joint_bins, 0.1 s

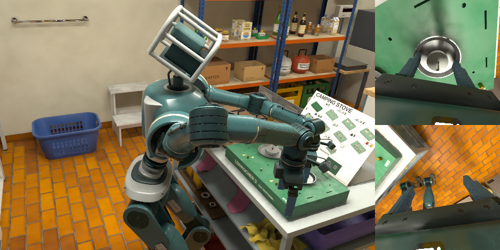R joints -23 130 23 115 -58 71 -144, 389 -304 1036, 0 0 -100, 0 -100 0, 110. L joints 79 11 -78 67 75 -95 50, 542 32 905, 1 0 -100, -10 -100 0, 71. Torso joints 374. Base. Camera 144 -1110 1662, -6 89 -45, 100 9 4

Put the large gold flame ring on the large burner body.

128 128 128 128 128 128 128 255 131 129 130 130 130 123 129 167 128 128 128 128
